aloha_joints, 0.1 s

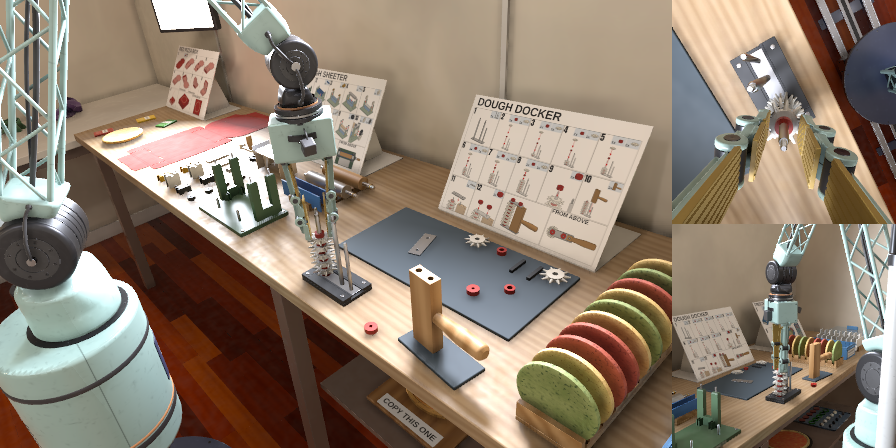R joints 26 16 131 -1 33 -79, 490 -232 137, -1 -1 -100, -81 59 0, 34. Torso joints 88. Camera -23 -1017 672, 50 71 -50, 76 -63 -13
[0.460, 0.283, 2.290, -0.022, 0.571, -1.382, 0.19, 0.088]

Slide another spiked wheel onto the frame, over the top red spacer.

[0.461, 0.263, 2.281, -0.021, 0.597, -1.384, 0.19, 0.088]
